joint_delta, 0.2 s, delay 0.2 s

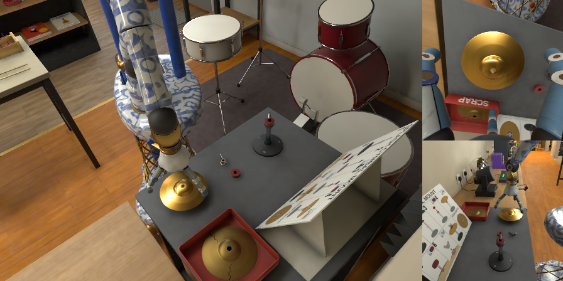R joints -5 24 -5 121 4 36 -96, 445 8 83, 0 0 -100, -6 100 0, 142, tips 0 -96 138, 83 48 138, -83 48 138. Torso joints 504. Base. Camera 1015 -16 824, -67 16 -72, 33 94 -9

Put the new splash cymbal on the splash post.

R507534506505504462495500t500506503i495497503m506497504
